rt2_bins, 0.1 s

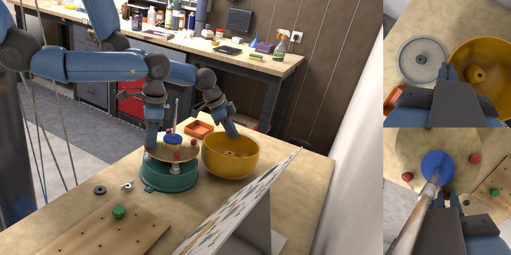R 472 129 127, 0 -1 -100, 66 -75 0, 17. L 623 408 92, 52 25 -82, 33 -94 -8, 6. Camera 904 -464 572, -40 79 -47, 85 51 12

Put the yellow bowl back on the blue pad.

0 128 128 128 128 128 128 158 128 128 128 128 128 128 255
